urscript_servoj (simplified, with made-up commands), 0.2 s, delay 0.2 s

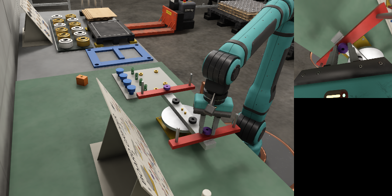R joints -25 -10 115 0 75 146, 499 208 106, 0 0 -100, 86 -51 0, 28. Base. Camera 942 716 632, -34 -77 -54, -92 38 4
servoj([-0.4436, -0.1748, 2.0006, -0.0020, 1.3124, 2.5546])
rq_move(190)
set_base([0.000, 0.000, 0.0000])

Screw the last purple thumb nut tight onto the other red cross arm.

servoj([-0.4430, -0.1729, 2.0047, -0.0026, 1.3083, 2.8769])
rq_move(209)
set_base([0.000, 0.000, -0.0001])
